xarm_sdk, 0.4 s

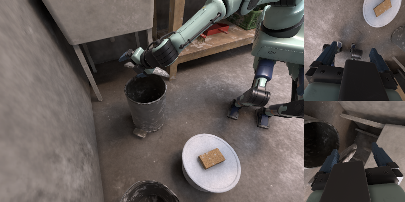R 386 -687 544, -22 -77 -60, 16 -63 76, 94. L 360 -54 599, 0 0 -100, 0 -100 0, 94. Camera 798 -385 919, -56 -29 -78, -41 91 -4
right.set_servo_cartesian([386.4, -687.5, 543.6, 128.1, 14.9, -4.3])
right.set_gripper_position(850)
left.set_servo_cartesian([359.6, -53.6, 598.6, -180.0, 0.0, 0.0])
left.set_gripper_position(850)

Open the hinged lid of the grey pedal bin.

right.set_servo_cartesian([306.5, -711.7, 609.9, 138.4, 16.1, -2.6])
left.set_servo_cartesian([359.5, -53.5, 598.8, -180.0, 0.0, 0.0])
